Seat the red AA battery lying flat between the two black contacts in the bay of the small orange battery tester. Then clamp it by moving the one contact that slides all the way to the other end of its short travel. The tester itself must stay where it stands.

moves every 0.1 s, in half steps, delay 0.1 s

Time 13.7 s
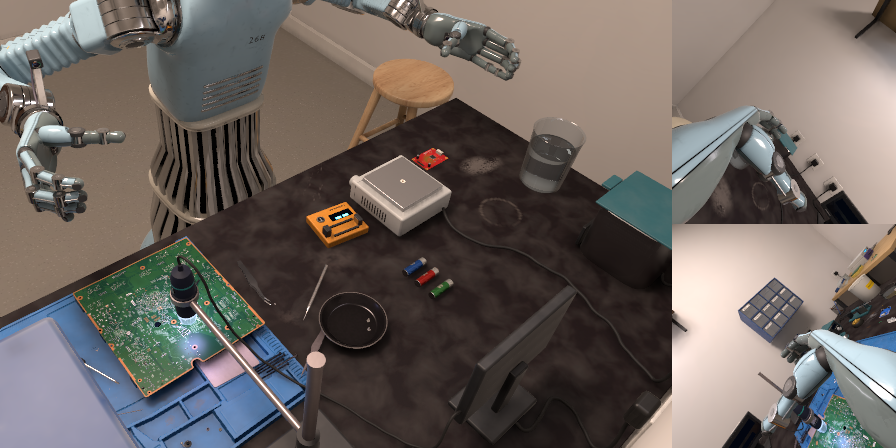C545 R433635405599494491490489401108t516523626i525655627m507655627r489656622l472656603e349667504 L584643513486502401401498514108t516477626i525345627m507345627r489344622l472344603e525667629

hold
Ri499500500m500498500
Ri497500500m499478502r500488503l500497502
Ri494500500m498444491r499453501l502470515
Ri493500500m500427472r500421478l507429508
Rm502440455r501425450l509413473
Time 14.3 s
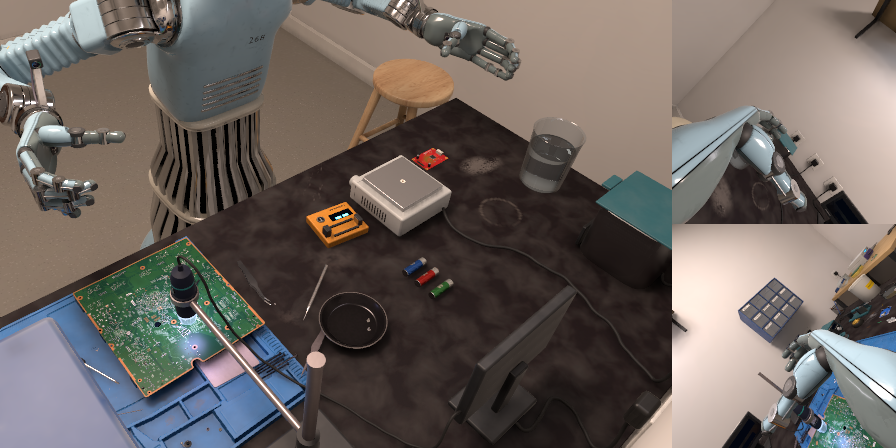C545 R433635405599494491490489401088t516523626i519655627m505600618r488607622l475622618e349667504 L584643513486502401401498514108t516477626i525345627m507345627r489344622l472344603e525667629

Ri497500500r501456452l504440449
Rr501487476l502477457
Rt500500499m500498494r501498492l501497481
Rt500499499l502500497
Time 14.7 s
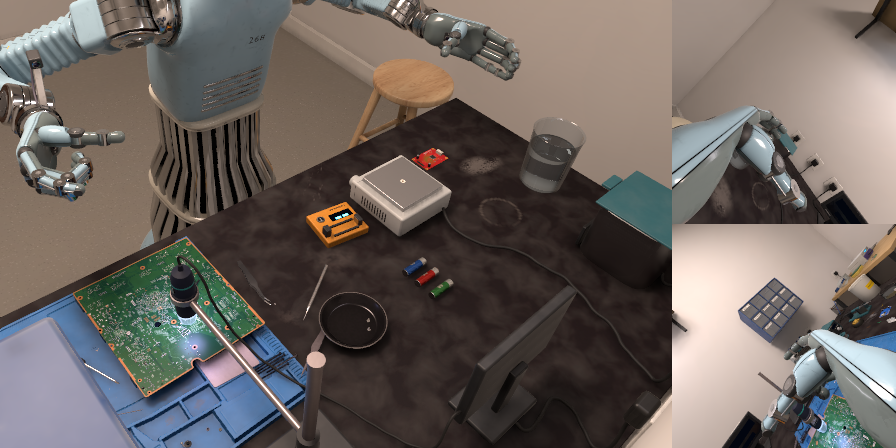C545 R433635405599494491490489401073t516523627i516655627m507569583r490564576l479561569e349667504 L584643513486502401401498514108t516477626i525345627m507345627r489344622l472344603e525667629

Rt500502500i500496500r501499496l501500494
R509492495t500508500i500488500l501500495
R520482490t500510500i500488500
R545468481t500510500i500488500
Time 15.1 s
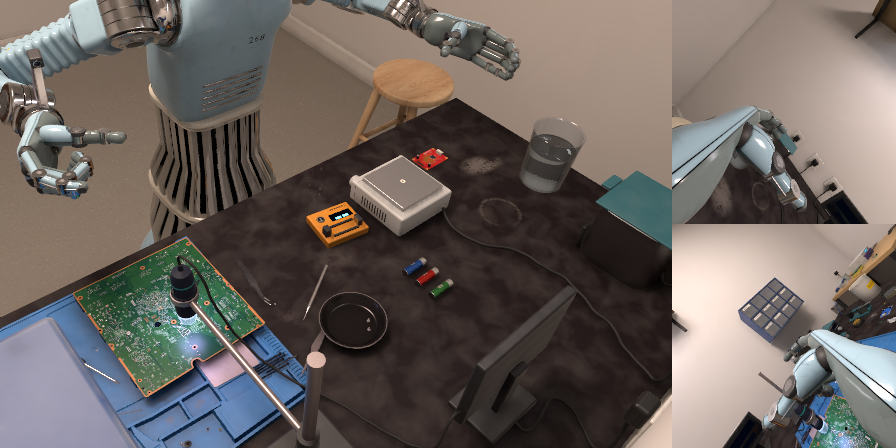C545 R435633404599494491490489401059t516532627i516645627m507569582r491563572l479561563e350669500 L584643513486502401401498514108t516477626i525345627m507345627r489344622l472344603e525667629

R569454472t500511500i500488500
R586450470i500488500
R592452474i500488500e562518366 L500500500
R595460479i500488500
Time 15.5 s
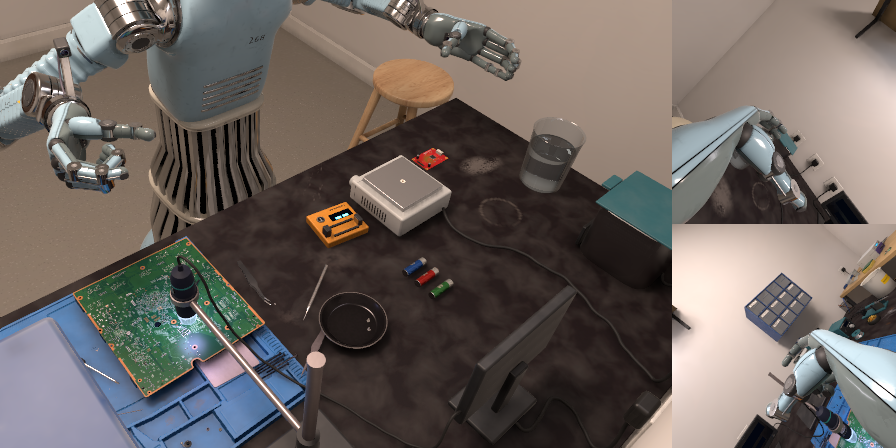C545 R452623398599494491491489401041t516542627i516630627m507569582r491563572l479561563e362677474 L584643513486502401401498514108t516477626i525345627m507345627r489344622l472344603e525667629

R597470482i500488500
R603480488498496510500t500500501i500488500
R605490494495490521500t500493502i500488500
R602502500493486528500t500489498i500488500e531436424
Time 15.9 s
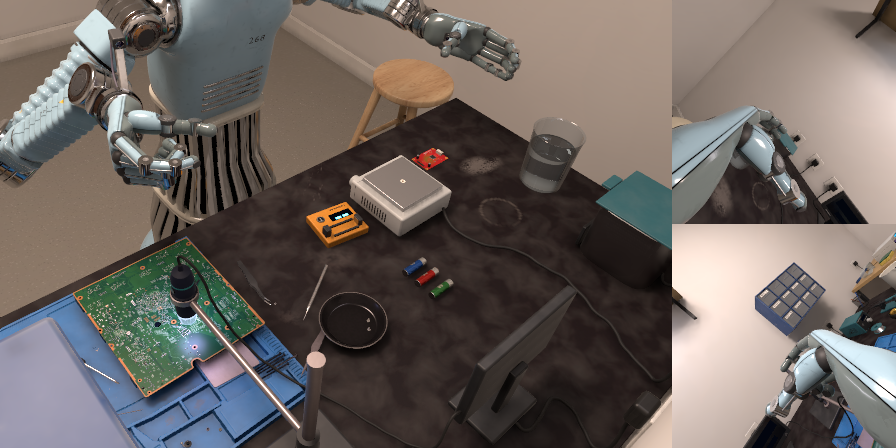C545 R474619395600501494494487401036t516539630i516615627m507569582r491563572l479561563e376673451 L584643513486502401401498514108t516477626i525345627m507345627r489344622l472344603e526667628

R600512504493484531500t500492498i500488500e526430433
R599522508491482532500t500500501i501497500m500499499r500500499l501500499e530434441
R597532512491482532500t500502499i500498500m500499500r500501500l501500500e537440448
R594540515493482534500t500512499i500497500
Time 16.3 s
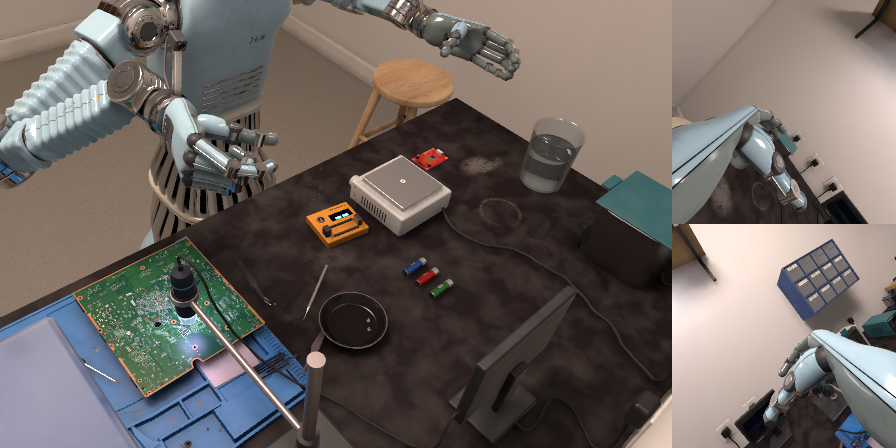C545 R496624397597524505510481402037t516535629i517607627m507569581r491563571l479561563e383659437 L584643513486502401401498514108t516477626i525345627m507345627r489344622l472344603e526667628

R591546517491482535500t500510499m500500501
R588554520491482535500t500509500
R585558523493482534500t500512500
R584560524491482532500t500512500
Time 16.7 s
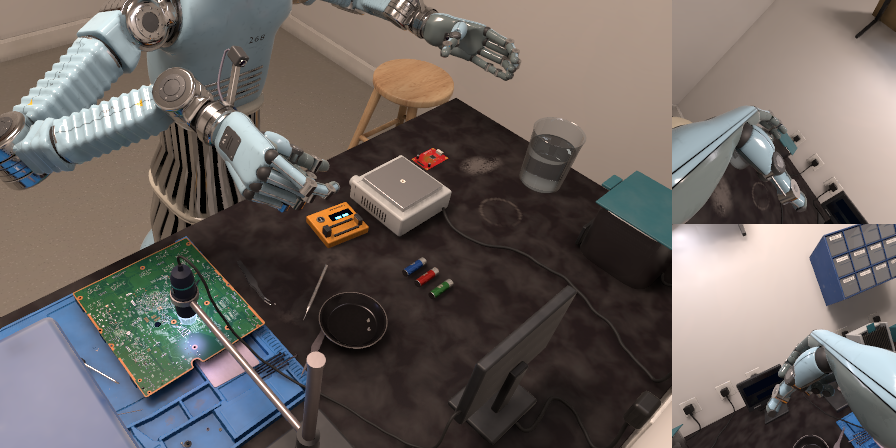C545 R515635401587548515527479406025t517545628i517605627m507569582r491563572l480561563e396653429 L584643513486502401401498514108t516477626i525345627m507345627r489344622l472344603e525667628

R582564525491482532500t500512500
R579566525493482534500t499512499
R578568527493482534500t499512499
R575572526491482532500t499512499e574496487
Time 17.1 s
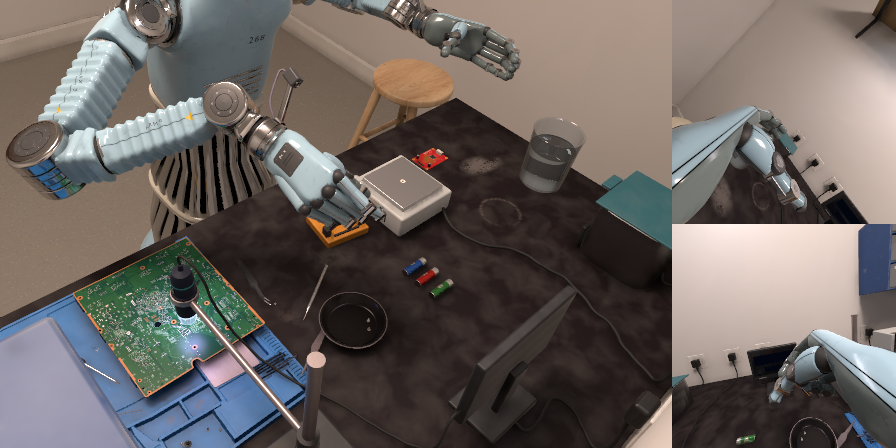C545 R532650407570568521544482412011t517560627i517605627m507569582r491563572l480561563e412652424 L584643513486502401401498514108t516477626i525345627m507345627r489344622l472344603e525667628

R574576528491482532500t499511501
R571576528493482534500t499511499
R571578528493482534500
R569582526491482532500
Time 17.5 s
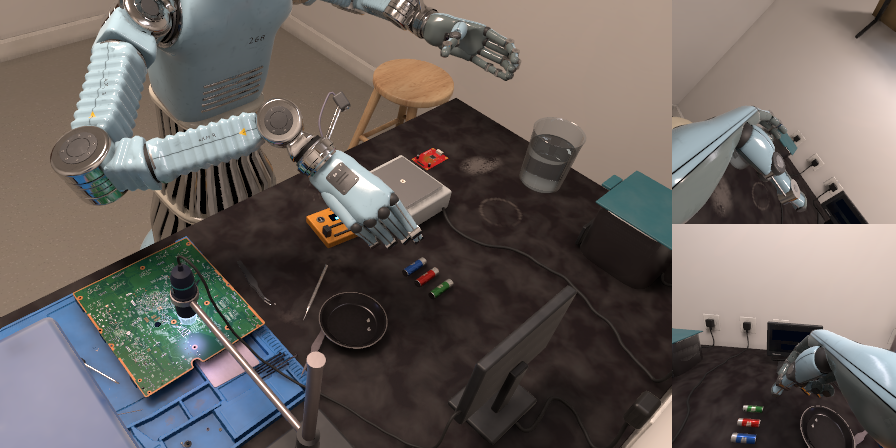C545 R546666412549584524558489419000t518571627i517605627m507569582r491563572l480561563e428652423 L584643513486502401401498514108t516477626i525345627m507345627r489344622l472344603e526667628

R565584527491484532500
R553576523493488522500
R537564517498494510500t499502499r499500500e539516513
R521550511m499500500
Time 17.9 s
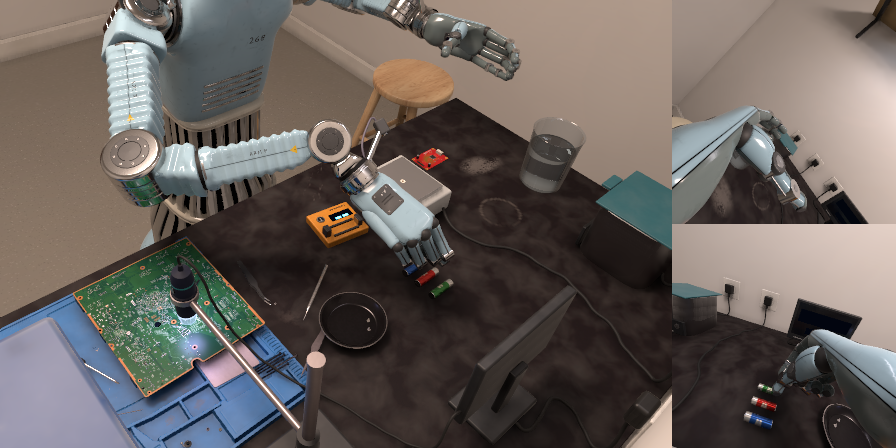C545 R557682416532592523566496425000t518573627i517605627m507568582r491563572l480561563e442654425 L584643513486502401401498514108t516477626i525345627m507345627r489344622l472344603e525667629

R511534506500498500500t499498500i500497499m499501498r499500498l501500498
R504518504t499499500i500499500m500501499r500500499l501500500
R500506503l501500500
Rr500500501
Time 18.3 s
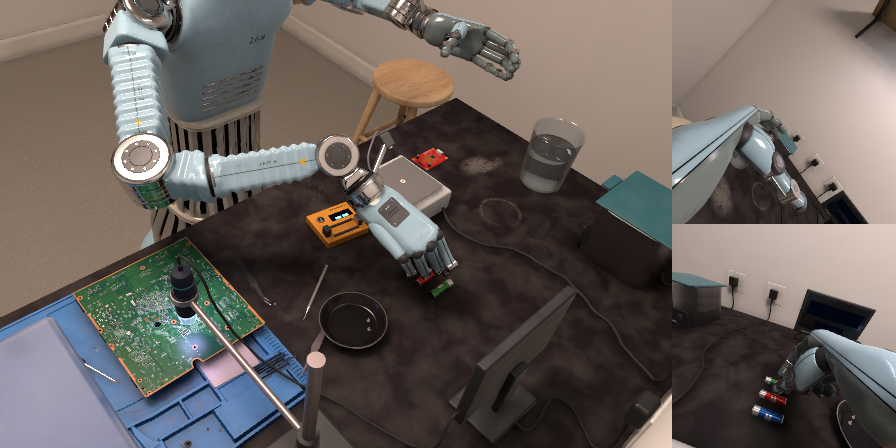C545 R559687417532592523566496425000t518574627i517604627m507569581r491563571l479561563e443656426 L584643513486502401401498514108t516477626i525345627m507345627r489344622l472344603e526667628

Rt499501500
Rt499501500
R500504503
R501512504m500500501
R503520506501502501500
R501526504
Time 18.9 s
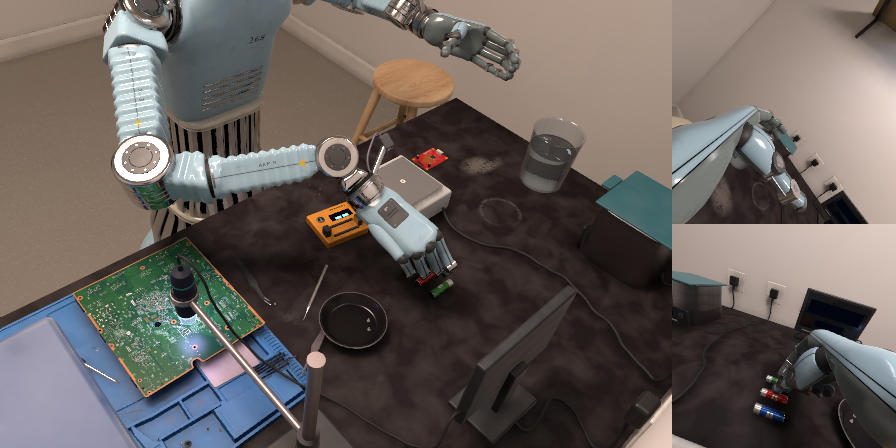C545 R559688417532592524566496425000t517574627i517604627m507569581r491563572l479561563e444657427 L584643513486502401401498514108t516477626i525345627m507345627r489344622l472344603e525667628

R500528503500502500500
R499528501
R499524501
R500518500
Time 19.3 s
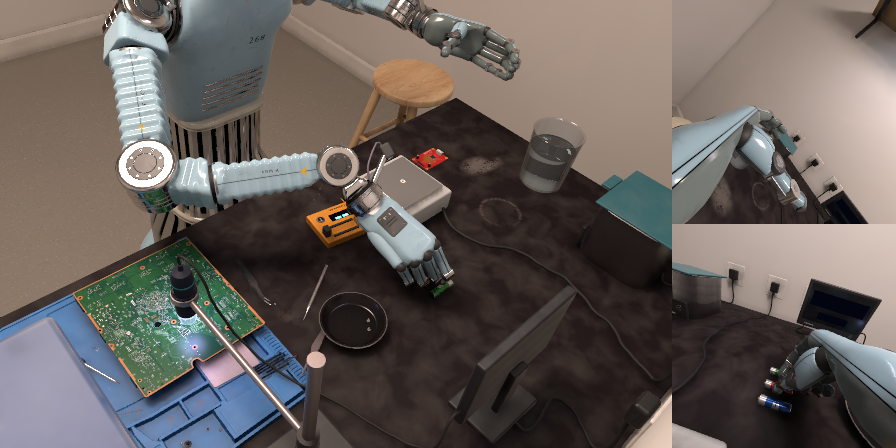C545 R559694418532592524565497424000t517574627i517604627m507569581r491563572l479561563e443661428 L584643513486502401401498514108t516477626i525345627m507345627r489344622l472344603e525667629

R499512501
R499508501
hold
Ri500498500
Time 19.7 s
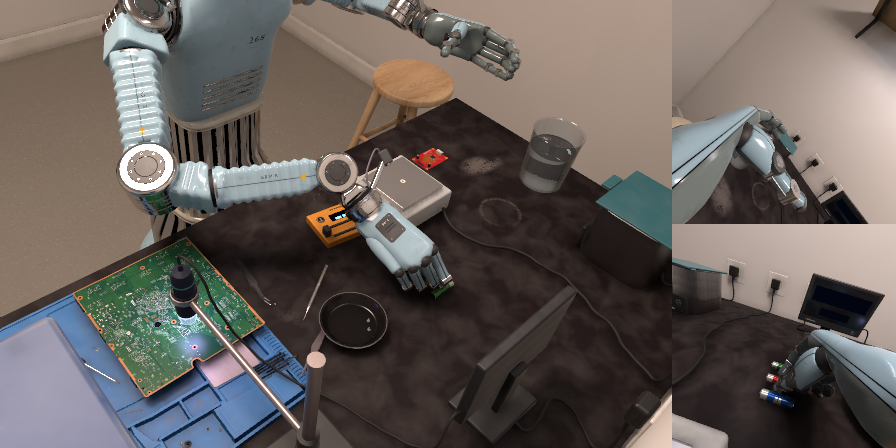C545 R559697418532592523565496424000t517574627i517604627m507569581r491563572l479561563e443662429 L584643513486502401401498514108t516477626i525345627m507345627r489344622l472344603e525667629

Rt499503499i500496500
Rt499506499i500495500
Ri500495500
Rt499504500i500499500
Rt499502498i500497499m500498499r500500499l501500499
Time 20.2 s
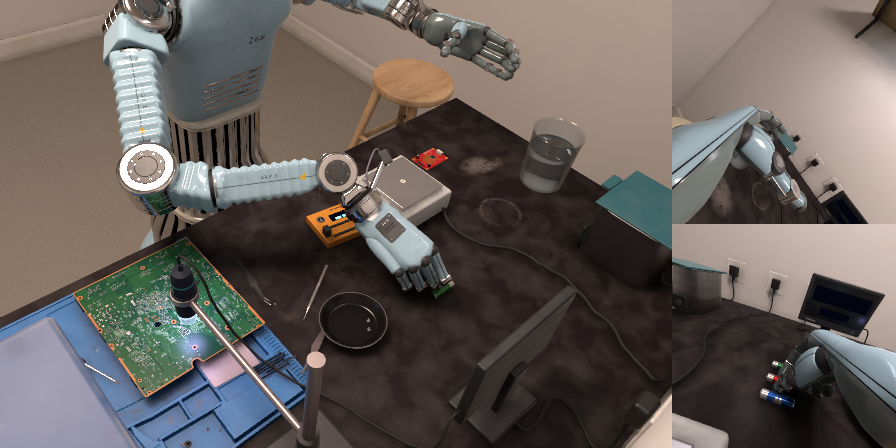C545 R559697418532592524565497424000t518575627i517603628m507570581r491563572l479561563e443662429 L584643513486502401401498514108t516477626i525345627m507345627r489344622l472344603e525667628

R500504500t499504497i501494498m501498496r500500496l501500496
Rt499505497i501492498
Rm501499496r500500496l501500496
Rt499505499m500499496r500500496l501500497
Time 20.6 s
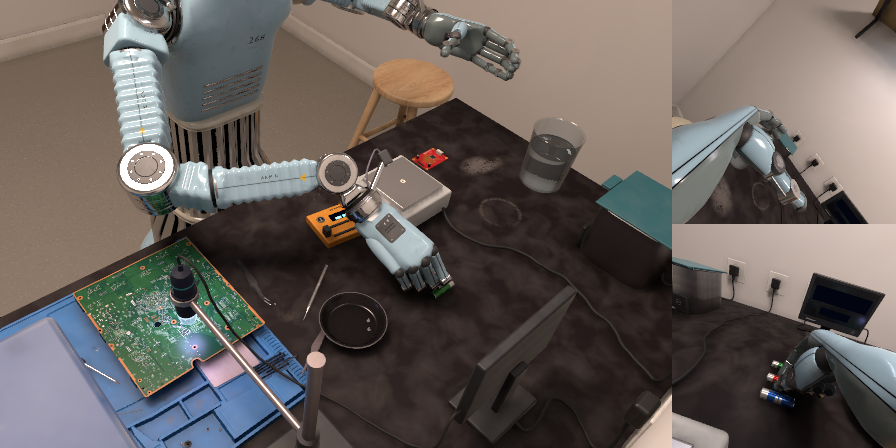C545 R559697418532592523565497424000t518576626i517601627m507569580r491562568l479561559e443662429 L584643513486502401401498514108t516477626i525345627m507345627r489344622l472344603e525667628

Rm500499496l501500497
Rm500499496r499500496l500500497
R500502500m500499496r499500496l500500497
R500498500
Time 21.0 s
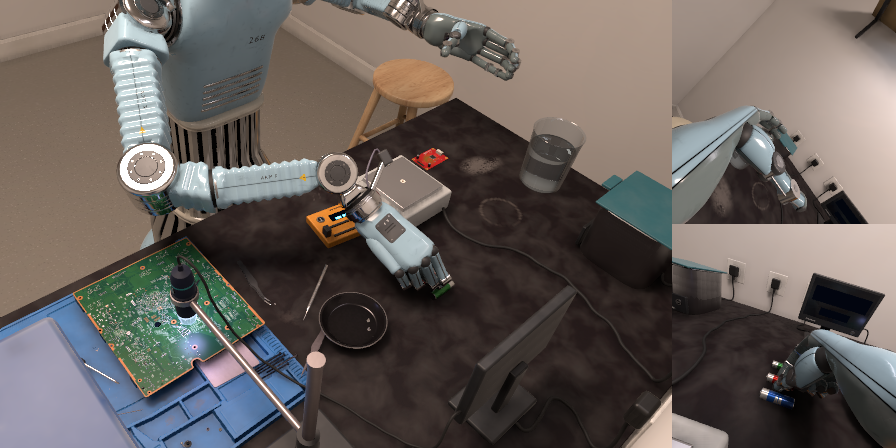C545 R559697418532592523565497424000t518576627i517601627m507570578r491562564l479561556e443662429 L584643513486502401401498514108t516477626i525345627m507345627r489344622l472344603e525667628

R500492500m500499496r500500496l501501497
R499478501i501495499r500501497l500501497
R494462503t499503499i500498500m501499496
R478448514500502500500t499502499m501499496r499502499l501500500e487474485
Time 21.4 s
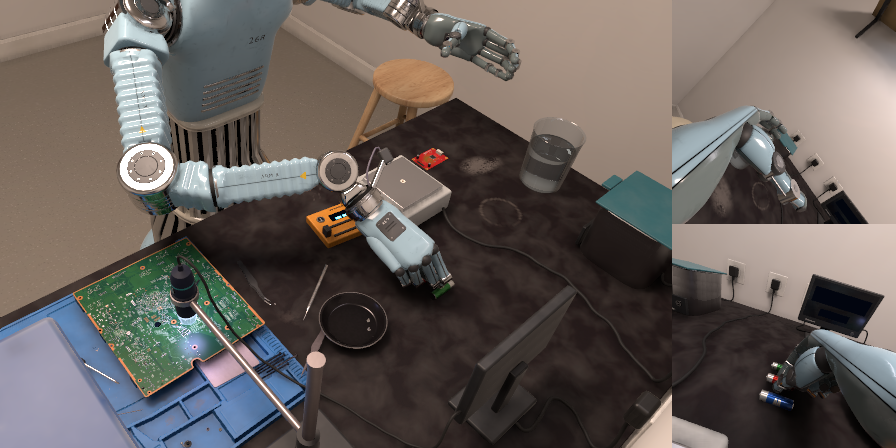C545 R559694418532592523565497424000t517576627i518601627m507570577r491562560l478562552e443660428 L584643513486502401401498514108t516477626i525345627m507345627r489344622l472344603e525667629

R458436528499506499500r499502501l501499501e475472485
R441442539499508499500t499503499i500497499m500499496r499501502l501499502e465480485
R430456547499508499500t499504499i500496499m500499496r500501501l501500501e461490490
R424474553499508501500r500501500l501500499e459498494
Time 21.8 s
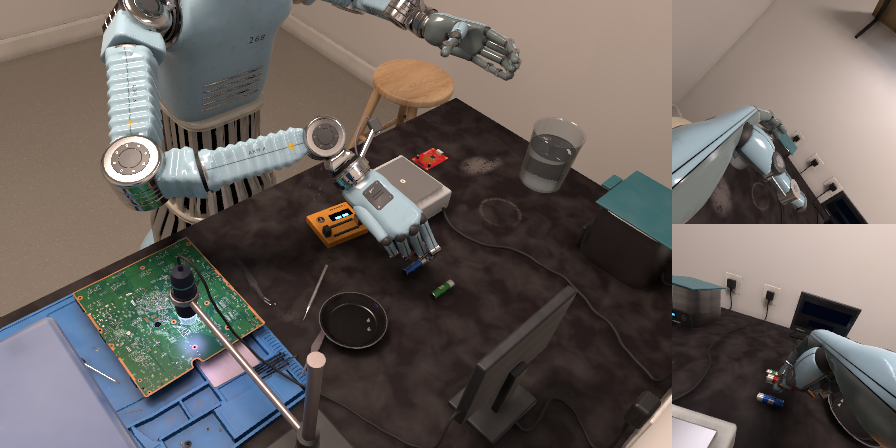C545 R549682425534592521562495421000t517576627i517602627m507570574r490563561l479562554e436656425 L584643513486502401401498514108t516477626i525345627m507345627r489344622l472344603e525667629

R419484554500508500500t500505498i501495499m500499496r500501498e459502497
R419498554500510500500t500506498i501494499m500500496l500500498e462508499
R421510553499510501500r499501498e466514501
R432520548499506501500m500499497l500501498e470518506
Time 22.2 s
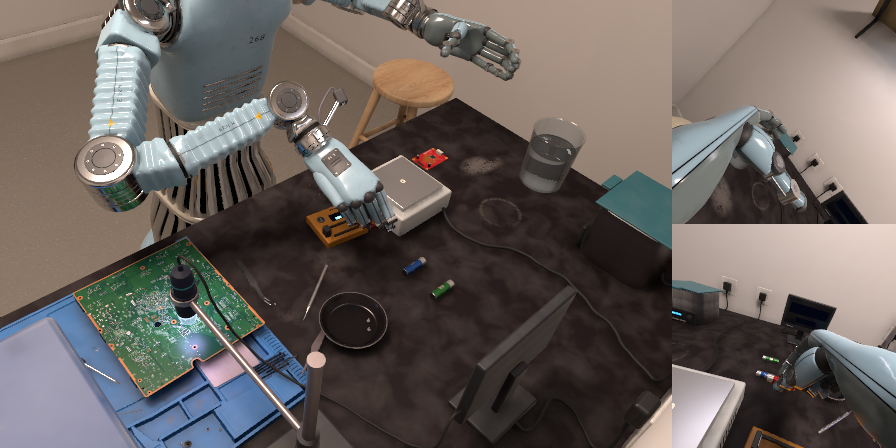C545 R532679436536592517556494417000t517576626i517601627m507571571r490564559l478562552e428658425 L584643513486502401401498514108t516477626i525345627m507345627r489344622l472344603e525667628

R446530538500504500500i501493498e473524509
R466530522t500506498e480520507
R484526512e488514505
R494516505t500505498i501495499m500499497r500500499
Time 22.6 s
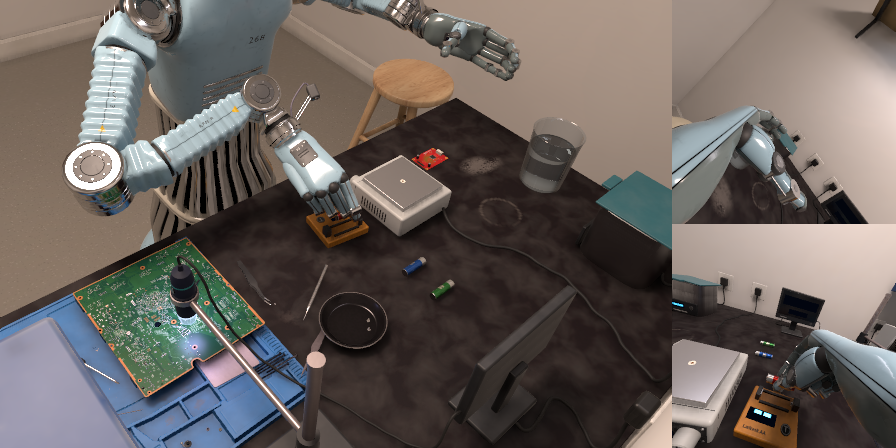C545 R522685443537592516553493416000t517576627i517601627m507571570r490565558l478563551e423662426 L584643513486502401401498514108t516477626i525345627m507345627r489344622l472344603e525667629

Rt500504499i501497500
R500500500t499503499i500498499m501497499r500500502l501499501
Rt500503499m501497501r500500503l501499503
R500500500m500497502r500499504l502499503
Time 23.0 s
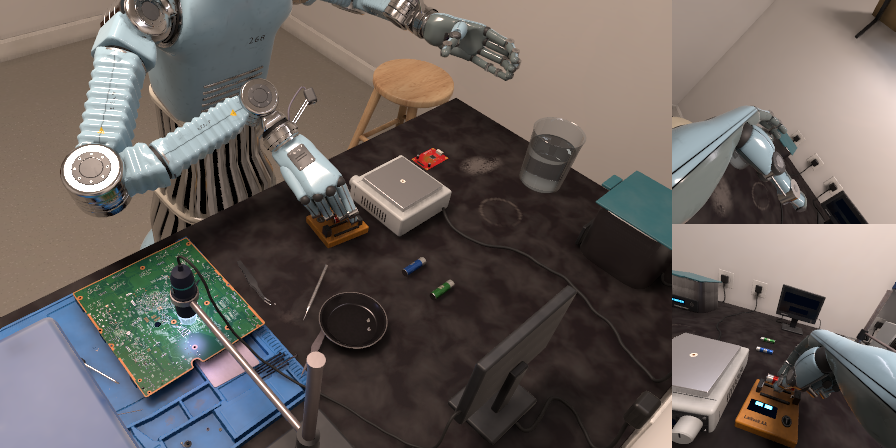C545 R522686443537592516554493416000t517575627i517601627m507570569r490564558l478562552e423662426 L584643513486502401401498514108t516477626i525345627m507345627r489344622l472344603e525667629

R500506500503502503500m500498502
R501512499506504503500
R501516499504504502500
R499516499
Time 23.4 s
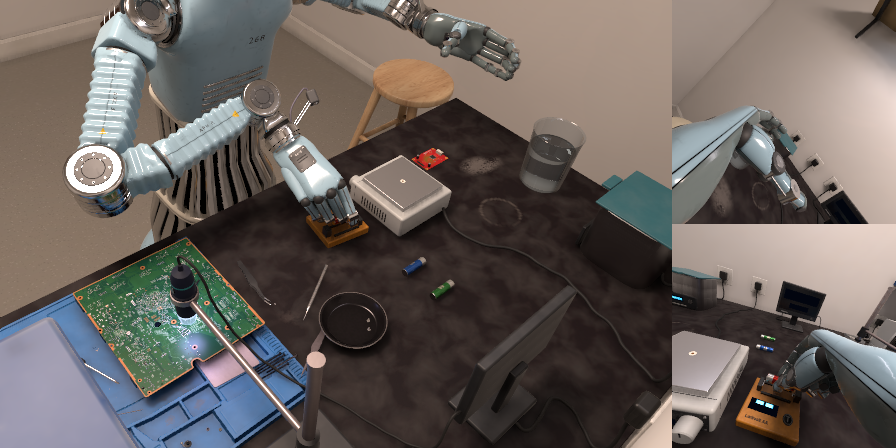C545 R522688443536592518552496415000t518576627i517601627m507569570r490563561l479562554e424664427 L584643513486502401401498514108t516477626i525345627m507345627r489344622l472344603e525667629

R499514499
R500514500
R500510500
R499506501t499503499i500498500r500500501l500500501
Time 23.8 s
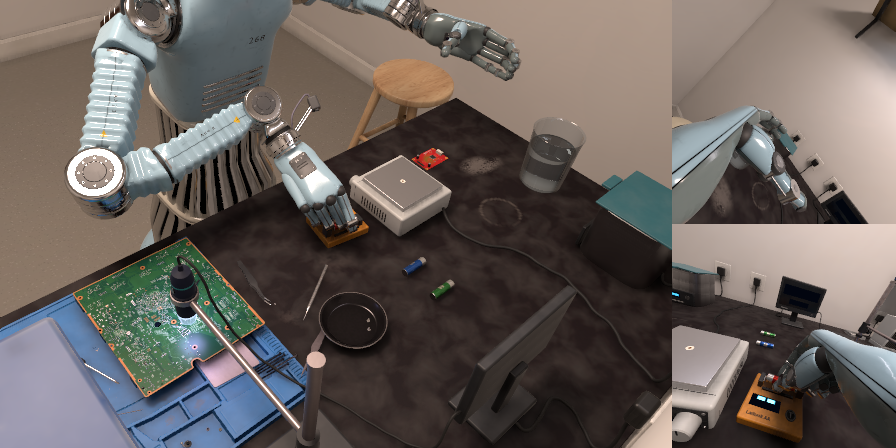C545 R522691443535592518552496414000t518576627i517601627m507569570r490563561l479561554e423665428 L584643513486502401401498514108t516477626i525345627m507345627r489344622l472344603e525667629

Rt500501500i500499500m500500501
Rt500499500i500501500m500500499r500500499l500500499
Rt500497500i500503500m500499500r500500499l501500499
Rm500499500
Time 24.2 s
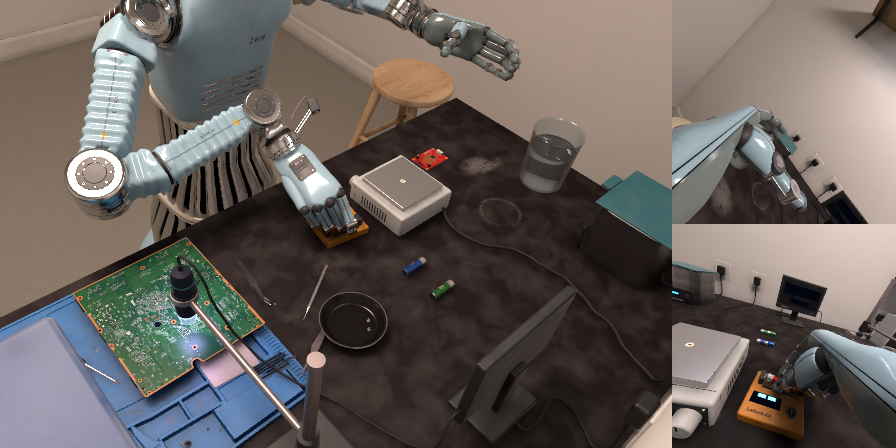C545 R522692443535592517552496414000t518574627i517602627m507570570r491563561l478561554e423666428 L584643513486502401401498514108t516477626i525345627m507345627r489344622l472344603e525667629

Ri500503500m500500502r500500501l501500501
Rt499499500m500499505r500500503l500500502
Rm500500507
Rm500500507r500500503l501500502
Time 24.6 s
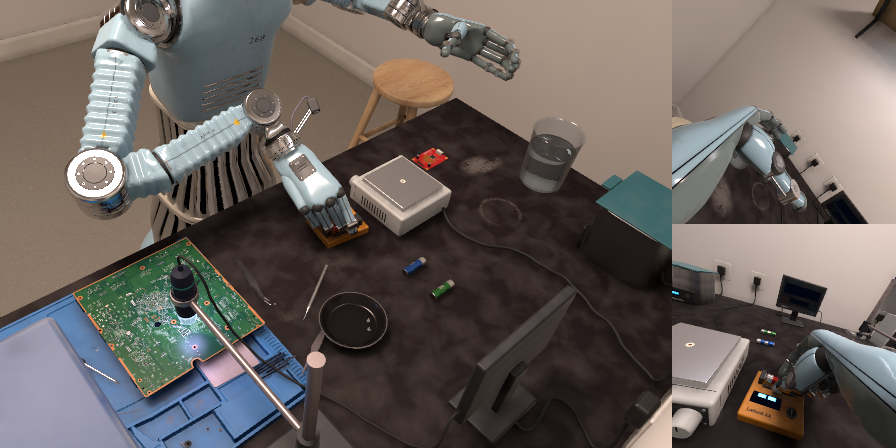C545 R522692443535592517552496414000t517572627i517606627m507568573r491563563l478561556e423665428 L584643513486502401401498514108t516477626i525345627m507345627r489344622l472344603e526667628

R500498500m500499505r500500503l501500502
R500496500m500500504l501500502
R500492500r499500503l501500502
R500488500m500501503l501500502
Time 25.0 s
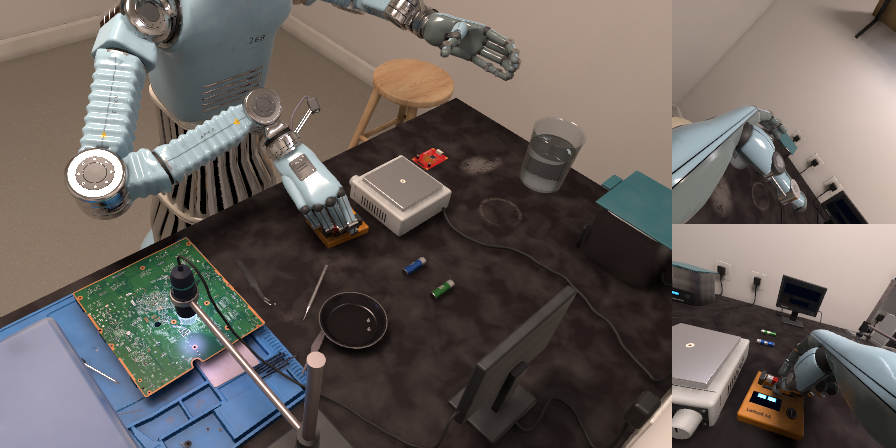C545 R522691443535592518552496414000t517572627i517606627m507568579r491563566l479561558e423665428 L584643513486502401401498514108t516477626i525345627m507345627r489344622l472344603e525667629

Rr500500503l501500502
Rr500500503l501500502
Rl501500502
Rt499500499r500500502l501500502
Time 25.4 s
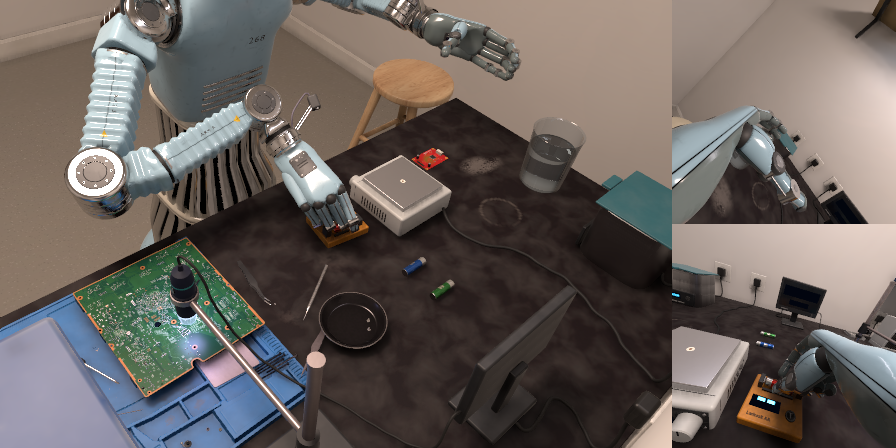C545 R522690443535592517552496414000t517572627i517606627m507569581r491563570l479561561e423665427 L584643513486502401401498514108t516477626i525345627m507345627r489344622l472344603e525667629

R500498500
R497492497r500500501
R496486496
R492482485
R486482472
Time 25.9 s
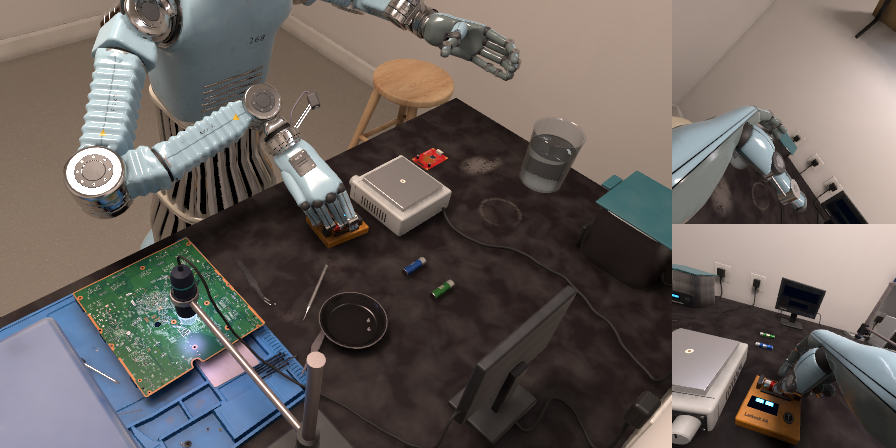C545 R522688442535592518552496415000t516572626i517606627m507569581r491563571l479561562e422663427 L584643513486502401401498514108t516477626i525345627m507345627r489344622l472344603e525667629

R480490466e464472492
R480496466e461474495
R486502475
R492506485
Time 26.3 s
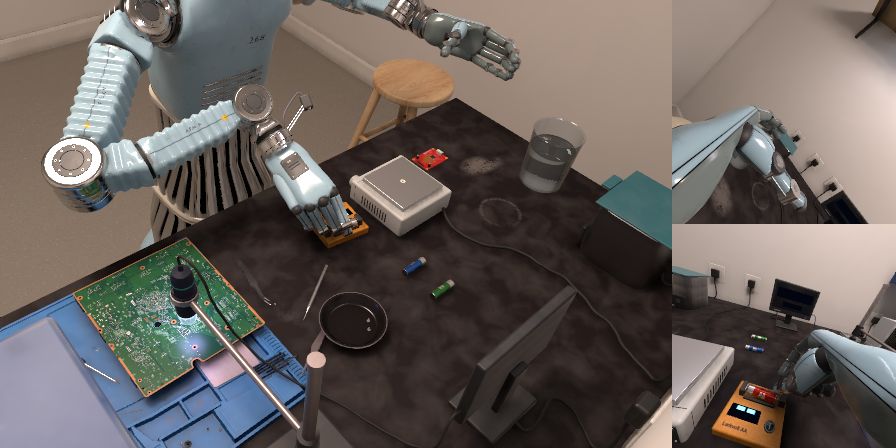C545 R518686435535592517552496414000t516572626i517606627m507569581r491563571l479561562e414658425 L584643513486502401401498514108t516477626i525345627m507345627r489344622l472344603e525667628

R496512493
R497514497
R499514501
R499516501
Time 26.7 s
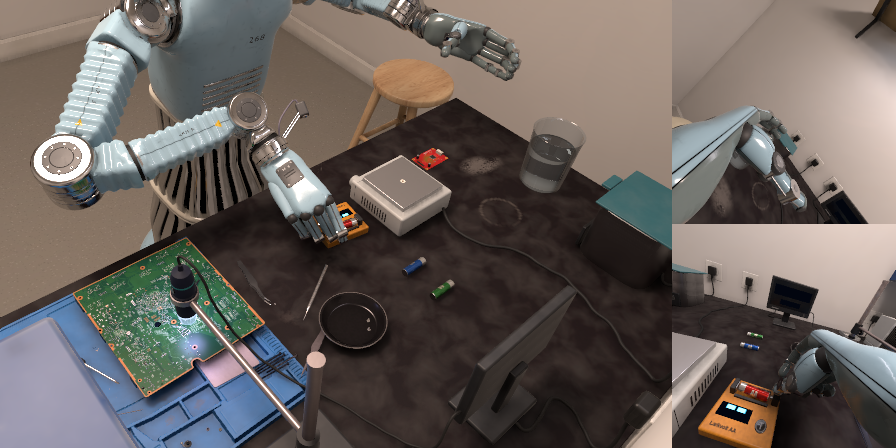C545 R517688434536592517552496414000t516572626i517606627m507569581r491563571l479561562e413659426 L584643513486502401401498514108t516477626i525345627m507345627r489344622l472344603e525667628

R501516501t500500501
R504516502t499499501
R507516505
R507516505
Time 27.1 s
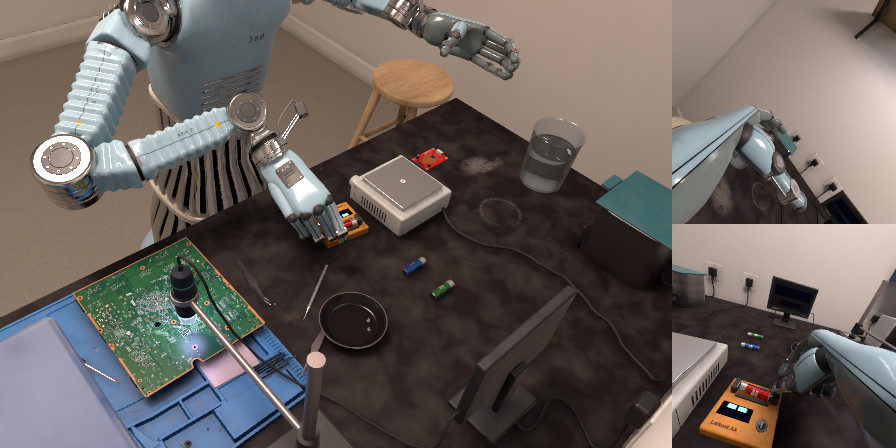C545 R517688434536592518552496415000t517573626i517606627m507569581r491563571l479561562e413660426 L584643513486502401401498514108t516477626i525345627m507345627r489344622l472344603e525667628

R506516503t498498500
R506516503
Rt498497501
hold
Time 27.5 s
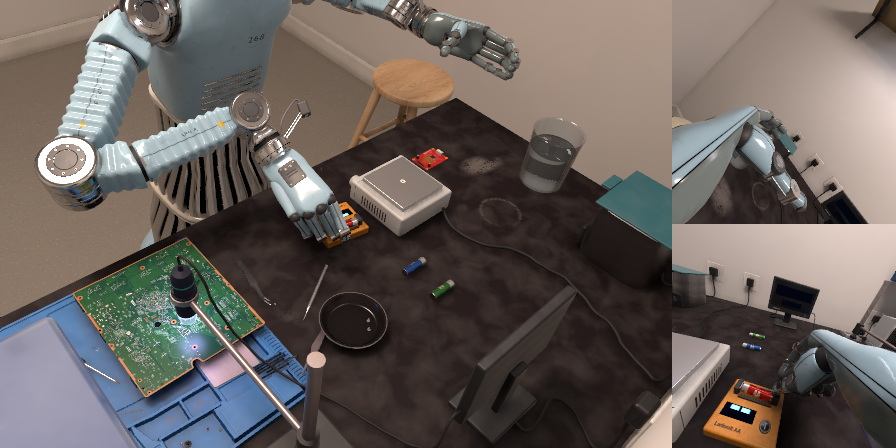C545 R518688435536592518552496415000t516573626i517606627m507569581r491563571l479561562e414660426 L584643513486502401401498514108t516477626i525345627m507345627r489344622l472344603e525667628

Rt498496501
R503518503
Rt498495501
R503512503
R503504500t499494502
R503494500
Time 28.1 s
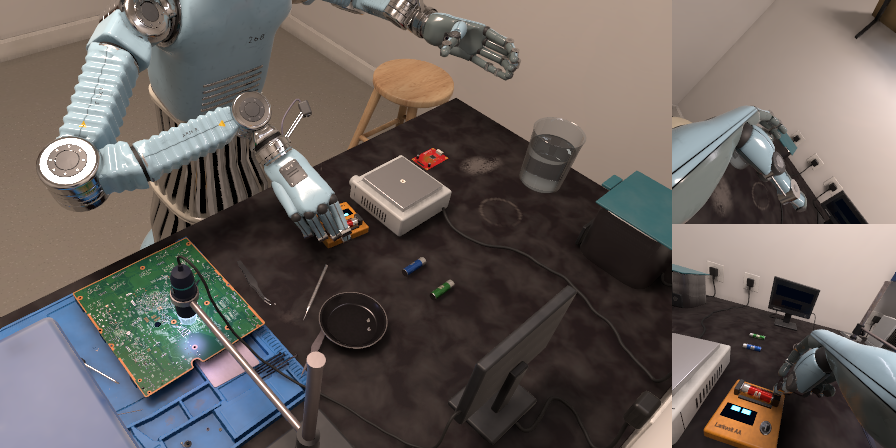C545 R519688435535592518552497415000t515572626i517606627m507569581r491563571l479561562e415660426 L584643513486502401401498514108t516477626i525345627m507345627r489344622l472344603e525667628

R500484503
R498474504497500497500t501500500
R496466501496500496500t501504499e502480493
R486456499493500495500t501505498 L500500500
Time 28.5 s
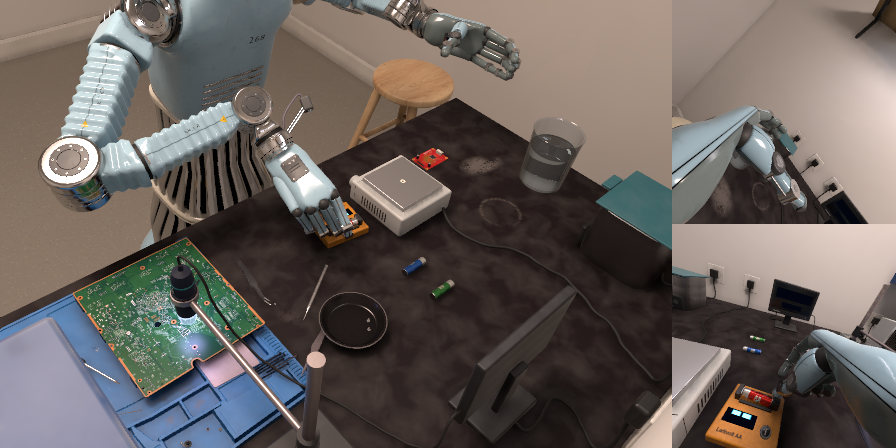C545 R519684435536592517552495415004t515567628i517606627m507569581r491563571l479561562e416657425 L584643513486502401401498514108t516477626i525345627m507345627r489344622l472344603e525667629

R476444500490500492500t501503499i500502500
R473446503492500491500t500497500i499514500e481538517
R479464503495500494500t499478500i499525500e508638560
R486490496e521638568
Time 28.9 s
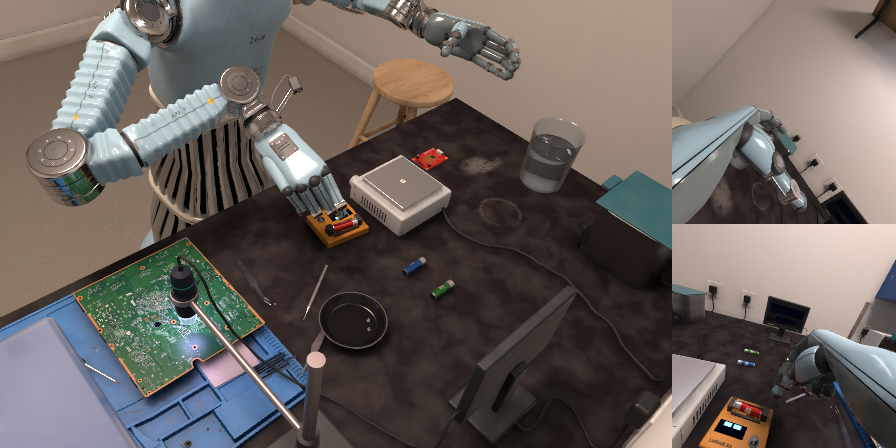C545 R514673435541590511552487415010t517566628i516615628m507570582r491563571l479561562e414667430 L584643513486502401401498514108t516477626i525345627m507345627r489344622l472344603e525667629

Re514570539
R499502499
hold
Rt500499500
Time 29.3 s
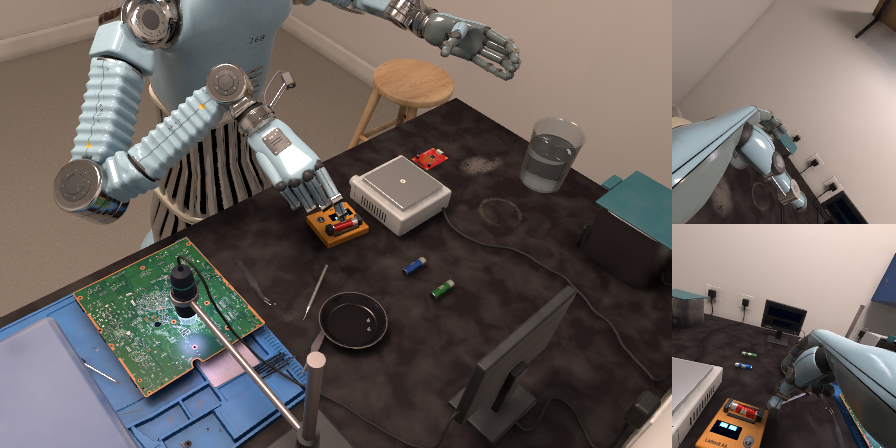C545 R513672435541590511551487415037t516547628i516632627m507569582r491563571l479561562e415676434 L584643513486502401401498514108t516477626i525345627m507345627r489344622l472344603e526667629

hold
R500500500
hold
hold
